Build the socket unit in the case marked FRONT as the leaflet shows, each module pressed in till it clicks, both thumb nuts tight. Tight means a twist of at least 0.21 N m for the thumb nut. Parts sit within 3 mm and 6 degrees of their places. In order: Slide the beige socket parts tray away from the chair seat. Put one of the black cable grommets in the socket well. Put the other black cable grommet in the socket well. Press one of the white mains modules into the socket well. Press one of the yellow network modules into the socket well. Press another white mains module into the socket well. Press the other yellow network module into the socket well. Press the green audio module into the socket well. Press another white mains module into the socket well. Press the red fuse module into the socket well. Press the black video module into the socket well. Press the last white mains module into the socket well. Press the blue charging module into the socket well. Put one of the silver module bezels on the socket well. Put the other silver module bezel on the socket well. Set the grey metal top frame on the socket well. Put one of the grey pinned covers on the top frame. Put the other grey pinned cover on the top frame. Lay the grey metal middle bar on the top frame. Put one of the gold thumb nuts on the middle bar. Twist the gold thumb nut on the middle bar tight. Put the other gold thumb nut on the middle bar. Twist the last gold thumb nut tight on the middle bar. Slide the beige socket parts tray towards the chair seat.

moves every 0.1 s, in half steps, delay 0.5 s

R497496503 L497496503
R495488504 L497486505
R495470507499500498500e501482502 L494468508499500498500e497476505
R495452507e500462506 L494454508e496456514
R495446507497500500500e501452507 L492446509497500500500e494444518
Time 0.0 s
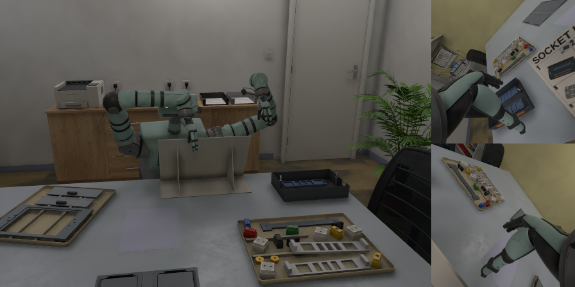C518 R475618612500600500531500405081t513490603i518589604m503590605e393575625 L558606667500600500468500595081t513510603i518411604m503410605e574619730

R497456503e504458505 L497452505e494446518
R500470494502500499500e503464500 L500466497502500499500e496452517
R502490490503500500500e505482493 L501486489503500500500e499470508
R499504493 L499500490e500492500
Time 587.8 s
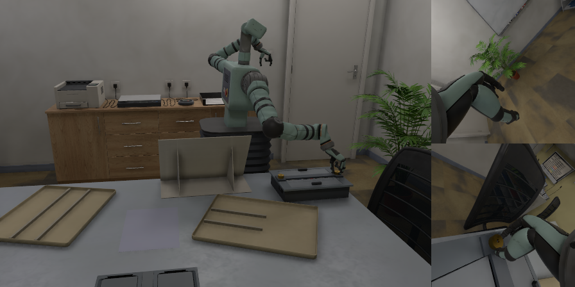C518 R642661638500600500569500428009t507525604i513555605m505538553e562602620 L587561867500600500401500489034t512493605i512428605m505463562e502555873

R505496506t504504499i500498499
R508494506t500499500i501500500
R508494506i501501500
R505496506t502498500i501501500
Rt503499500i500502500
Rt502498500i500503500
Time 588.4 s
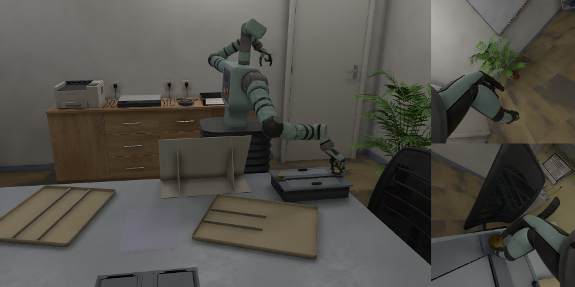C518 R642661638500600500570500428008t508526604i513555605m505538553e561602620 L587561867500600500401500489034t512493605i512428605m505463562e502555873

Rt504493500i499507500m500499504
Rt506492500m500500505
Rt505494500i499503500m500500505
Rt503498500m500500505
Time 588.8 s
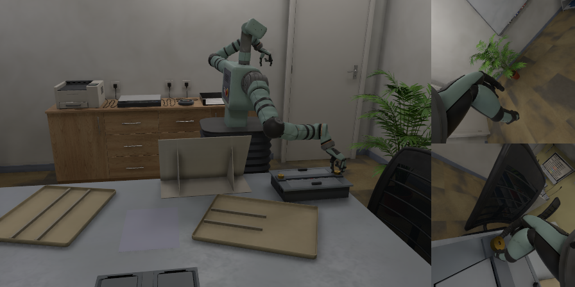C518 R643661639500600500570500428013t506522604i514557605m505538553e562602620 L587562867500600500401500489034t512493605i512428605m505463562e502555873

Rt501500501m500499504
Rm500499504
hold
hold
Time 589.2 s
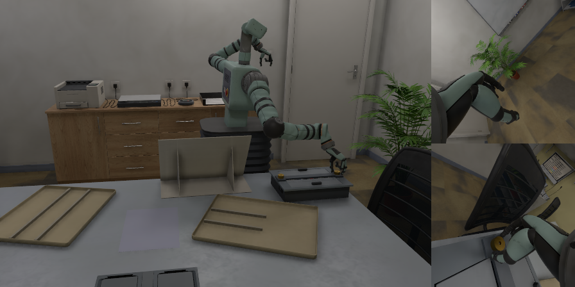C518 R643661639500600500569500428023t511515604i513564605m505537557e562603620 L587562867500600500401500489034t512493605i512428605m505463562e502555873

R500498500500468500500
R500498500500422500500
R497496500501396502500
R497498500501390502500
R499496498502422499500
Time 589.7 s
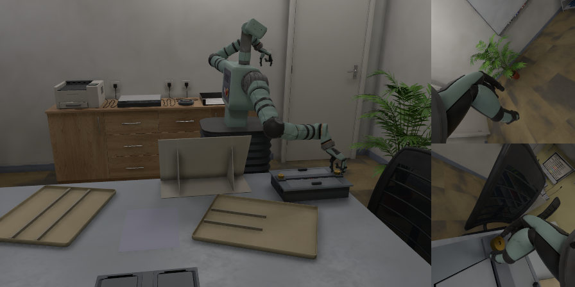C518 R643661639500600500569500428023t512514605i512563605m505536562e562603620 L587562867500600500401500489034t512493605i512428605m505463562e502555873

R500494497503466497500
hold
hold
hold
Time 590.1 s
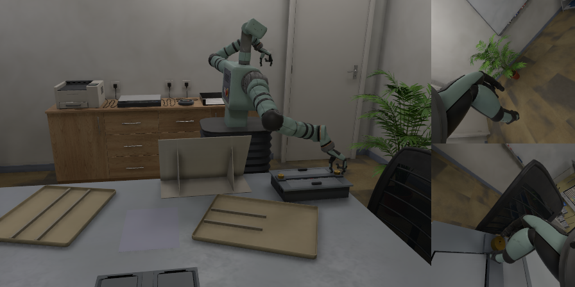C518 R643661639499600499595501468023t512515605i512563605m505536562e559590615 L587562867500600500401500489034t512493605i512428605m505463562e502555873

hold
hold
R499498498
hold
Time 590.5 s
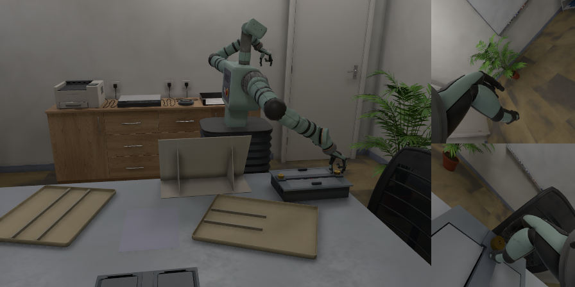C518 R643661639500600500600500504023t513515605i512563605m505536562e561580612 L587562867500600500401500489034t512493605i512428605m505463562e502555873

hold
Rt500502500
Rt500506500i500496501
R500496500
Rt500506499i500496500
Rt500505500i500493500
Rt500505500i500493500
Rt500499500
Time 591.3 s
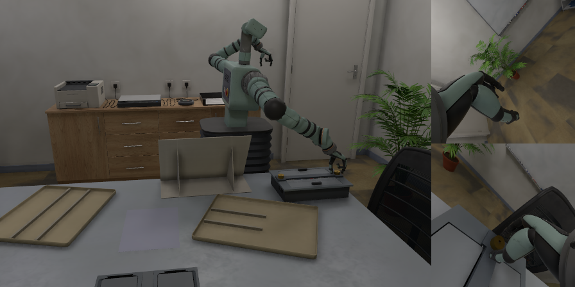C518 R643661639500600500600500503022t513515605i512563605m505536562e561580612 L587562867500600500401500489034t512493605i512428605m505463562e502555873

Rt501508497i502491497
R499498498t502522492i504479491m500500498
Rt504533485i506469484m500500497
Rt504533485i506469484
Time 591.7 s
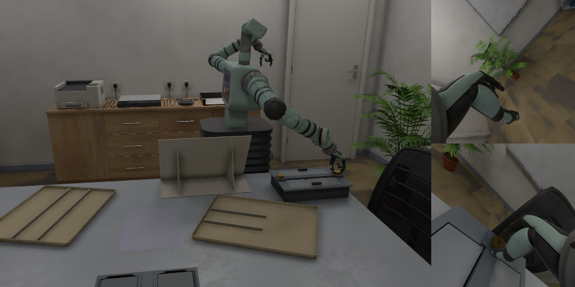C518 R643661639500600500600500503014t513521605i512558606m505536562e561580612 L587562867500600500401500489034t512493605i512428605m505463562e502555873

Ri505469485m500500497
R497498500m500500497
hold
Rm500500497
R500498500
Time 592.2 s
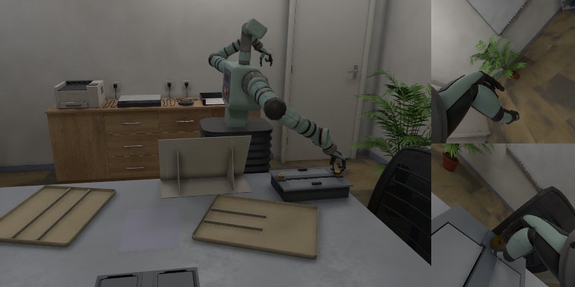C518 R643661639500600500600500503010t512523604i513555605m506537560e561580612 L587562867500600500401500489034t512493605i512428605m505463562e502555873

hold
Rt505531486m500500498
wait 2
R500498500500512500500m500501498
R500498500500526500500e493522504
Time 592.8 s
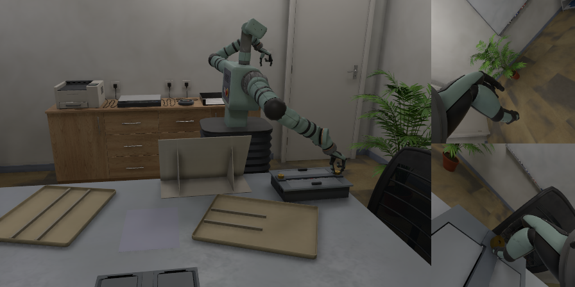C518 R643661639500600500600500503010t512524604i513556605m506537555e561580612 L587562867500600500401500489034t512493605i512428605m505463562e502555873

R500498500500534500500
R500498500500538500500
R499498498500536500500t509531485
R499498498497534500500
R500498503500530500500
R501496504500528500500
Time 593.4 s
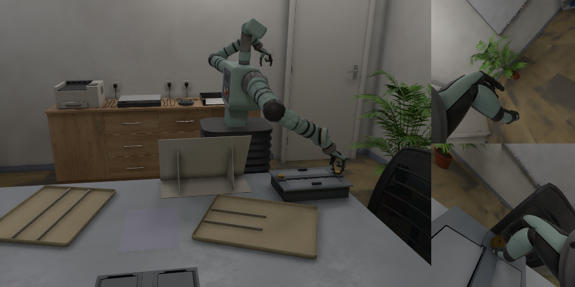C518 R643661639500600500600500494010t511524604i514556605m506537553e560583613 L587562867500600500401500489034t512493605i512428605m505463562e502555873

R502496506500524500500t511530486
R502496506500518500500
R502496506500510500500
R502496506500504500500t513530486i505471485
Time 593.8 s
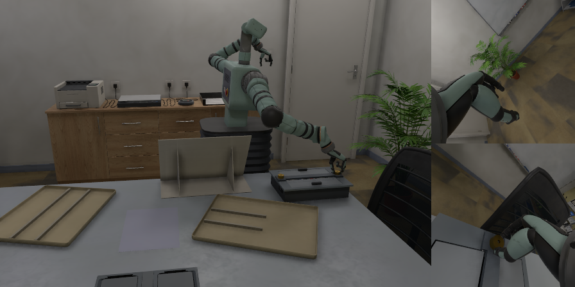C518 R642661639500600500595500468009t509525603i513555605m506538552e559590615 L587562867500600500401500489034t512493605i512428605m505463562e501554873

hold
Rt515531485
Rt514528488i505474488
Rt507513496i502488496
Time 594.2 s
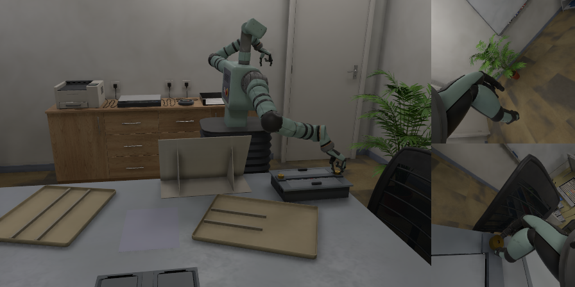C518 R642661638500600500587500451008t508525603i514554605m506538552e559595616 L587562867500600500401500489034t512493605i512428605m505463562e501554873

Rt500499500i501500500
Ri501501500
Rt500499500i500502500
Rt501499500i500502500
R500496503t502497500i500503500
Rt505491500i500509500m500499504
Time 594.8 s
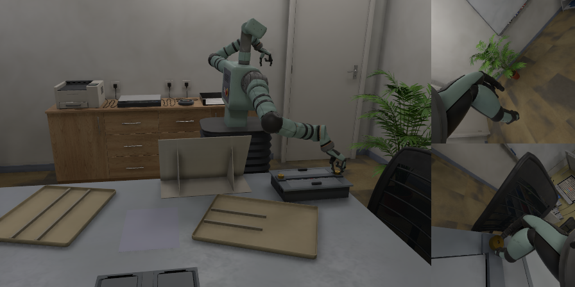C518 R642661638500600500586500450009t507525603i513554605m506538552e559595617 L587561867500600500401500489034t512493605i512428605m505463562e501554873

Rt508491501i500507500m500499505
Rt506494501i499504500m500501506
Rt503499501i499501500m500500505
Rt501502500m500500506
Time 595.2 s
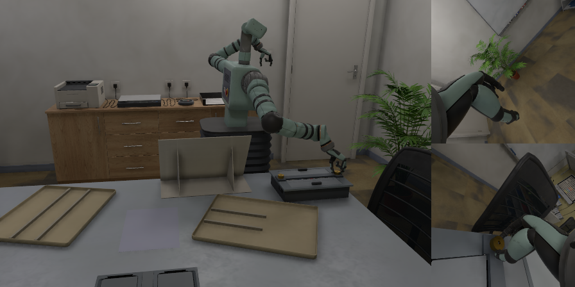C518 R643661639500600500586500450013t505522603i513557605m506538552e560596617 L587562867500600500401500489034t512493605i512428605m505463562e501554873

R499498498500476500500t500506500i500497500m500499504
R499498498500444500500t500501500i500500501
R499498498500426500500i501500500
R497498500500422500500t500499500i500501500
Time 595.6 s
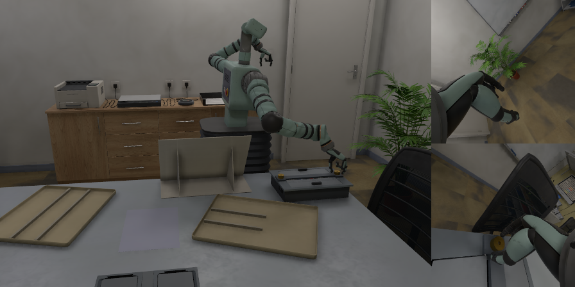C518 R643661639500600500586500450024t512513604i513564605m506537557e560596617 L587562867500600500401500489034t512493605i512428605m505463562e501554873

R499496498502446499500
R500496497502478499500
hold
hold
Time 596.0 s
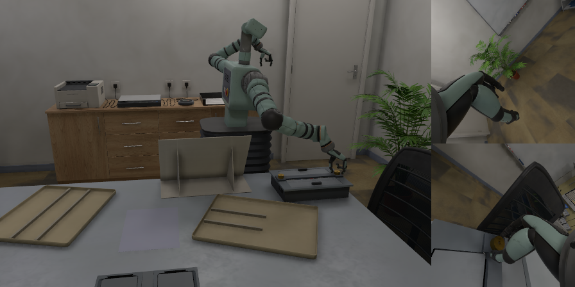C518 R643661639499600500595500468020t513517604i513562605m506537562e559591615 L587562867500600500401500489034t512493605i512428605m505463562e501555873

Ri500499500
Rt500504500i500495500
R500496500
Rt500504500i500495500
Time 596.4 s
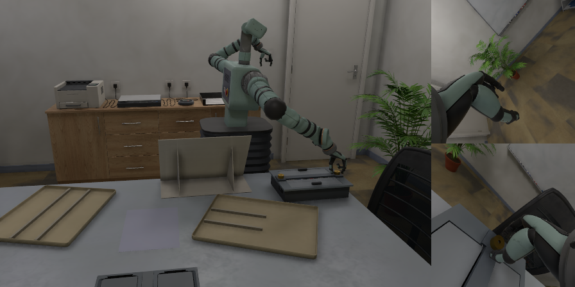C518 R643661639500600499600500506022t513516604i513563605m506536562e561580612 L587562867500600500401500489034t512493605i512428605m505463562e501555873

Rt500504500i500495500
Ri500495500
Rt500503500i500497500
Rt500502500i500496499
Rt501515496i502484495m500500498
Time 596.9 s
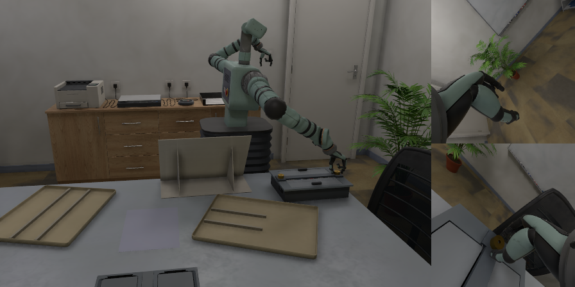C518 R643661639500600499600500506018t513518604i513560605m506536562e561580612 L587562867500600500401500489034t512493605i512428605m505463562e501554873

Rt503527490i505473488m500500497
Rt504532486i506468484
Rm500500497
R497498500t504532485i506468484m500500497
hold
R498498501t504531486m500500497
hold
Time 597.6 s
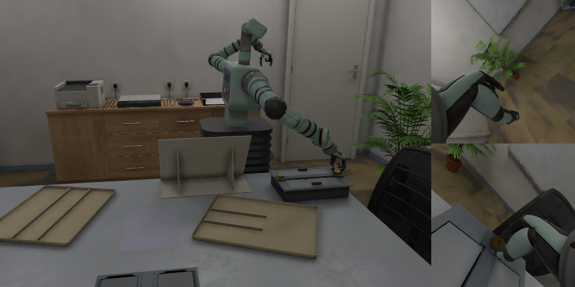C518 R643661639500600499600500507011t512523604i513555605m506537560e561580612 L587562867500600500401500489034t512493605i512428605m505463562e501555873

hold
R498498501501514502500t505531486m500500498
R498498501501530502500
R500498500500536500500
R500498500499538498500t507531486m500501499
R499498498499536498500e497532508
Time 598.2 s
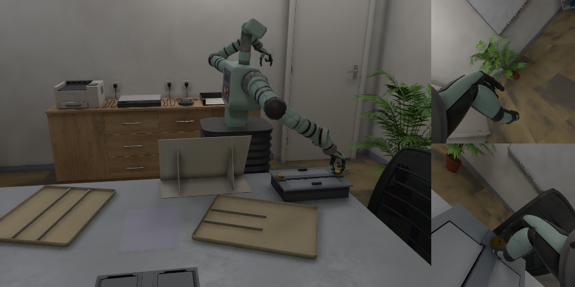C518 R643661639500600499600500506010t512524604i513555605m506537556e561580612 L587562867500600500401500489034t512493605i512428605m505463562e501554873

R499498498500534500500t511531486m500501499
R499498498500530500500
R500498503500526500500
R500496506500522500500
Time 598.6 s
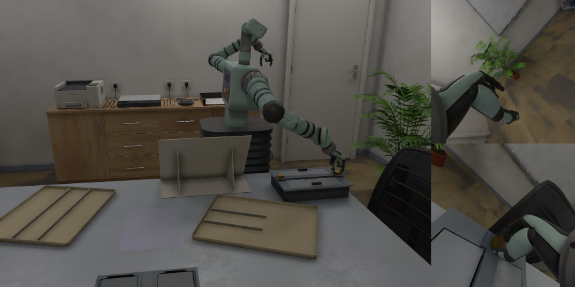C518 R643661639499600500599501489010t509524604i514555605m506537554e559585613 L587562867500600500401500489034t512493605i512428605m505463562e501554873

R500496506500516500500t512531486i505471485
R500498506500508500500
hold
hold
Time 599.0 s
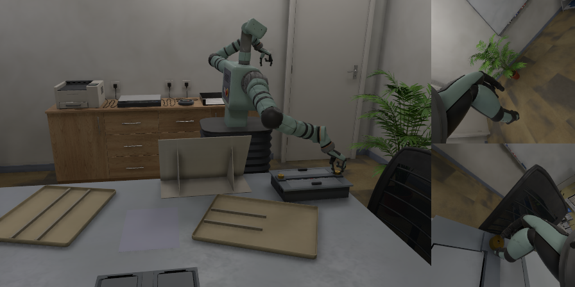C518 R643661638500600500593500464009t508524604i514553605m506538553e559591615 L587561867500600500401500489034t512493605i512428605m505463562e502555873

Rt514531485
hold
hold
hold
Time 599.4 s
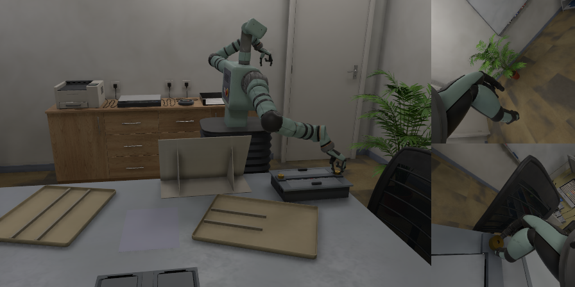C518 R643661638500600500588500453008t507525603i513553605m506538553e559594616 L587562867500600500401500489034t512493605i512428605m505463562e502555873

hold
hold
Rt515531485
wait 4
Rt516531485i506472486
hold
hold
hold
R502496509500502500500
hold
hold
Rt513525490i504478491
Rt505509498i501492498
Rt500499500i500501500
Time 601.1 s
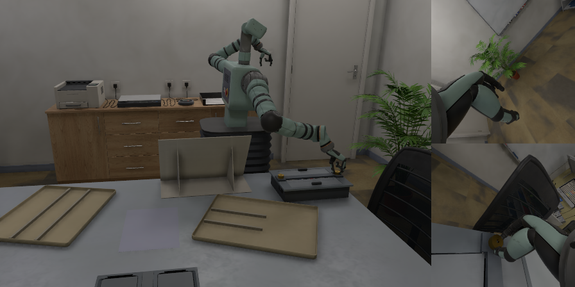C518 R642661638500600500588500453008t509525603i513553605m506538553e559594616 L587561867500600500401500489034t512493605i512428605m505463562e501555873

Rt500499500i499501500
R502496506t501498500i500501500
Rt502498500i500501500
Rt503494500i500505500m500500501
Rt505491500i500509499m500499505
Rt506492501i500508500m500498506
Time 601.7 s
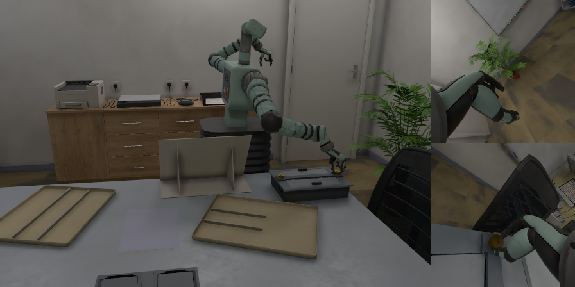C518 R642661638500600499588500453010t508524604i513555605m506538553e559595616 L587561867500600500401500489034t512493605i512428605m505463562e501555873

Rt503496501i500504500m500499506
R500498500500492500500t501501501i500500501m499500505
R500498500501458502500i500498500
R498498501501424502500
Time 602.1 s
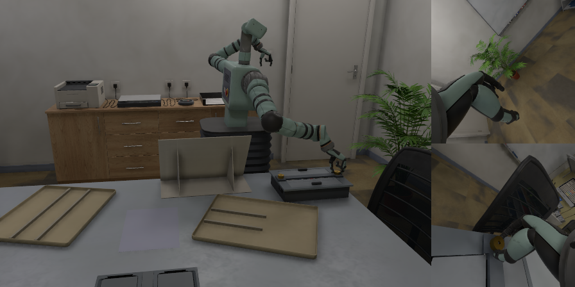C518 R643661639500600500588500453015t508520604i512558605m506538553e559595616 L587562867500600500401500489034t512493605i512428605m505463562e501555873

R497500500500410500500m500500501
R496498501503410500500
R499496498503426500500m500500501
R500496494502450499500
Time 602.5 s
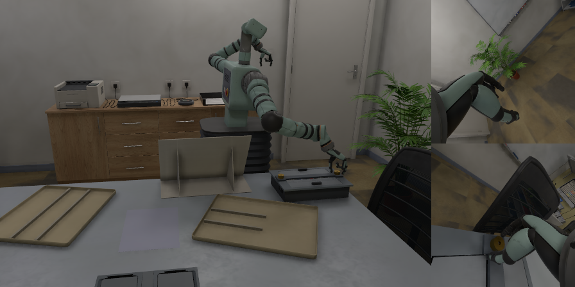C518 R643661639500600500589500455025t513513605i512565605m506536560e559594616 L587562867500600500401500489034t512493605i512428605m505463562e501555873

R502496493502462499500
R502496496500464500500
R500496500500462500500
R497498503500446500500
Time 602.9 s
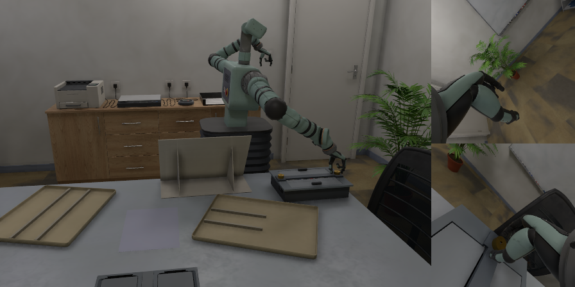C518 R642661640499600499599501515021t513516605i512563605m505536562e563577612 L587562867500600500401500489034t512493605i512428605m505463562e501555873

R498496501502422499500
R500496500502406499500
R500498500502402499500
R500498500500428500500
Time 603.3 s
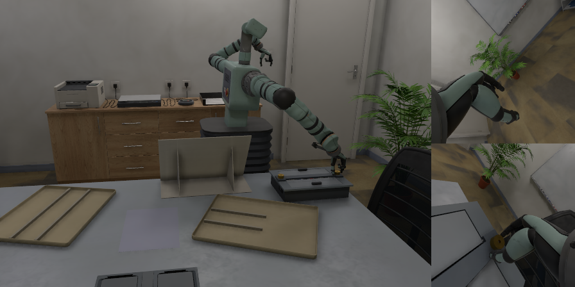C518 R643661639499600499588501547022t513515605i512563605m505536562e570570613 L588562867500600500401500489034t512493605i512428605m505463562e502555873

R501496502498468501500
R498496501498492501500
hold
Rt500501500
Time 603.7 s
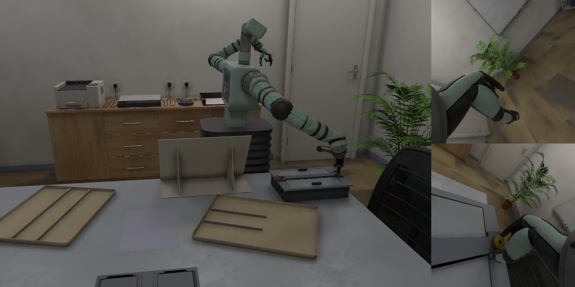C518 R643661639500600499551500586022t512515605i512563605m505536562e570583615 L587562867500600500401500489034t512493605i512428605m505463562e501555873

Rt500506500i500495500
R500496500
Rt500506500
Rt500506500i500495500
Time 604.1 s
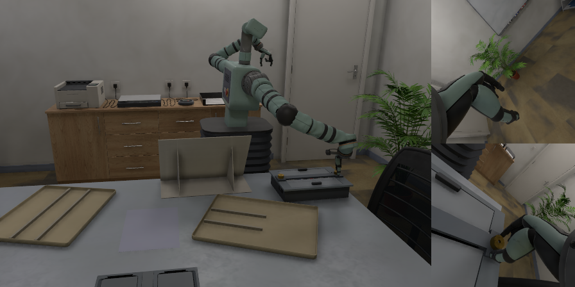C518 R643661639501600500521500598022t512515605i512563605m505536562e575588617 L588562867500600500401500489034t512493605i512428605m505463562e502555873

Rt500505500i500495500
Rt501506498i501494499
Rt501515495i502486496m500500498
R498498501t503524491i504477492m500500497
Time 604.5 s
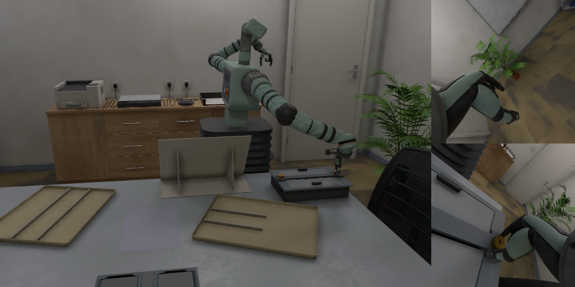C518 R643661639501600500521500598017t513519605i513560605m505536562e575588617 L587562867500600500401500489034t512493605i512428605m505463562e501555873

R498498501t503525490i504476490
Rt504526489i504475489m500500497
R496498501t504529487i504472487m500500497
Rt504531485i504470485
Rt504528488i505474489m500500497
Rt505529487i505472488
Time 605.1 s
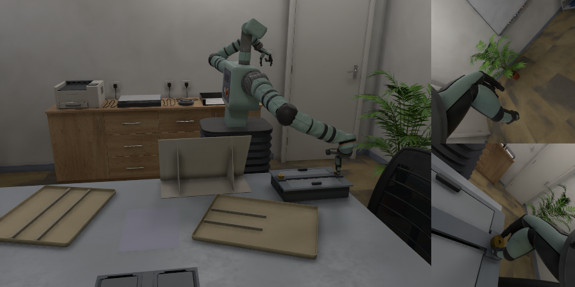C518 R643661639501600500521500598011t512523604i513557605m505536561e575588617 L588562867500600500401500489034t512493605i512428605m505463562e501555873

Rt506531486i506470486m500500498
Rm500500498
hold
R496498501500510500500
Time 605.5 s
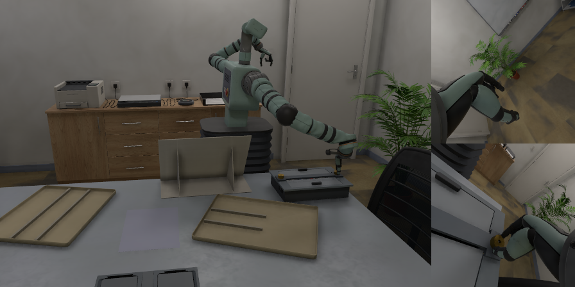C518 R643661639501600500521500598009t511524604i512556605m505536557e575588617 L588562867500600500401500489034t512493605i512428605m505463562e501555873

R496498501500524500500m500501499
R496496501500534500500
R496496501500536500500
R496498501500536500500
R496496501500534500500t511531485i506472486e484476490
R496496501500532500500
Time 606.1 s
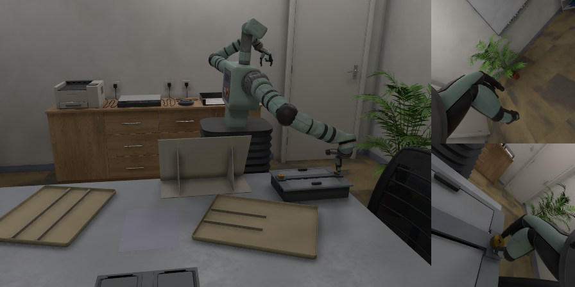C518 R643661639501600500524500597009t511525604i512556605m505536554e574587617 L588562867500600500401500489034t512493605i512428605m505463562e502555873

R496496501500528500500
R494496502500524500500t515530486
R496496501500522500500
R496496501502514499500t517531486i505473488
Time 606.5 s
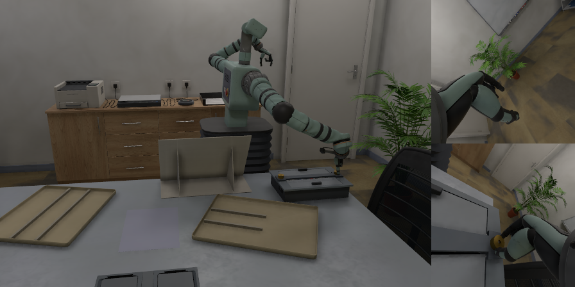C518 R643661639500600499548500588009t507525603i513555605m505537553e570584615 L588562867500600500401500489034t512493605i512428605m505463562e501555873

hold
Rt518531485i505474488
hold
Rt519530485i504473487
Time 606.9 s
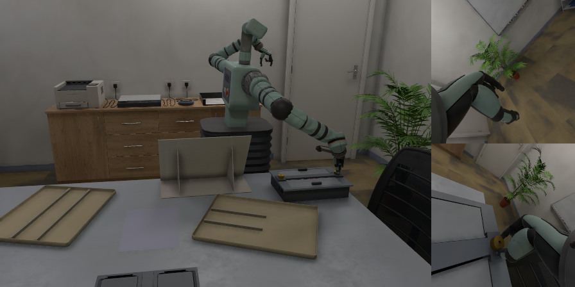C518 R643661639500600499565501576008t504526603i513554604m505537553e568580614 L588562867500600500401500489034t512493605i512428605m505463562e501555873

hold
hold
Rt520531484
hold
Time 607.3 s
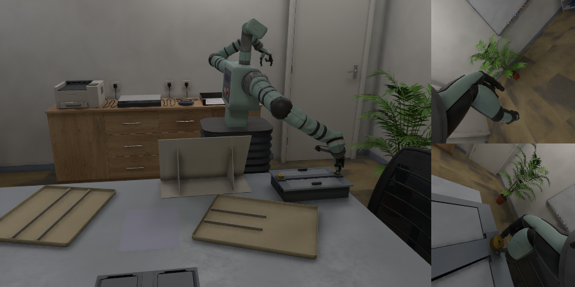C518 R643661639501600500569500573007t504526603i514554604m505537553e567579613 L588562867500600500401500489034t512493605i512428605m505463562e501555873

hold
Rt521531484
R493496504
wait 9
Rt513517495i501486495
R493494504498504501500t500501500i500499500
Rt500499500i500501500
Rt501499500i500501500
Rt502498500i500501500
Rt502498500i500502500
Rt505490500i500508500m500499503
Rt508489500i499510500m500500505
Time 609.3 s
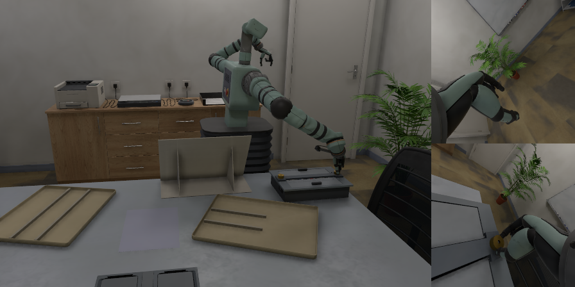C518 R643661639500600500569500572009t504525603i514556605m505537553e567579613 L588562867500600500401500489034t512493605i512428605m505463562e501555873

Rt507493501i499507500m500500505
Rt504498501i499501500m500500505
R500498500500494500500t502502501i499497500m500500505
R500498500500466500500t501506500i500496500
